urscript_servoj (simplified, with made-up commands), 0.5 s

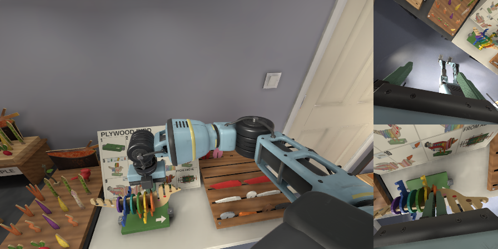R joints 98 24 -90 94 -98 87 -90, 481 -86 122, 0 -1 -100, -34 -94 1, 5. L joints 7 132 38 111 137 -94 41, 344 304 460, 0 0 -100, 0 -100 0, 110. Torso joints 477. Base. Head -28 32. Camera 143 -43 600, 74 -40 -53, -48 -88 0
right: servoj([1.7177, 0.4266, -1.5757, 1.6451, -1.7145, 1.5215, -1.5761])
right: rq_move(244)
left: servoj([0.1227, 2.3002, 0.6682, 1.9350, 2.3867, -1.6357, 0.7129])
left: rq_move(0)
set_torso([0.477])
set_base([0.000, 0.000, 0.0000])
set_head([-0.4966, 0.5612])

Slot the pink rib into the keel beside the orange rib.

right: servoj([1.7319, 0.4284, -1.5669, 1.6515, -1.7007, 1.5357, -1.5736])
right: rq_move(209)
set_base([0.000, 0.000, 0.0002])
